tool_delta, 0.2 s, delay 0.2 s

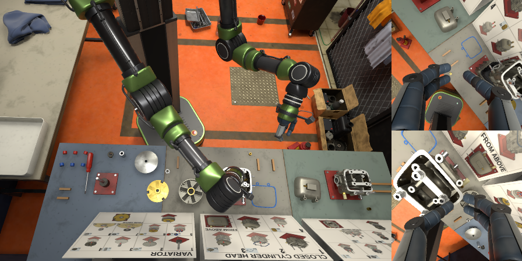R 144 827 144, 0 100 0, -59 0 -80, 16, tips 0 -14 144, 12 19 147, -12 19 147. L 367 767 330, 18 93 -32, -67 -12 -73, 21, tips 0 20 146, 12 -18 146, -12 -18 146. Base. Camera 1080, 4 91 41, 100 -4 0

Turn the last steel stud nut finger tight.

R505492500500500500514t500486504i500501500m500500500 L500499500t500499499m500500501 B500500500
